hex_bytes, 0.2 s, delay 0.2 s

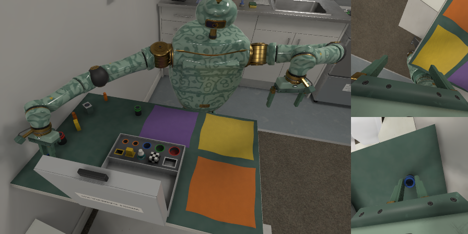R -515 750 552, -7 97 -23, -96 -1 28, 28. L 462 590 713, 0 100 0, -100 0 -4, 110. Base. Camera 798, 1 69 73, 100 -1 0

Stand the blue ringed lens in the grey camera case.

85A7FC66E800800800D6D800800800800800800000800800800
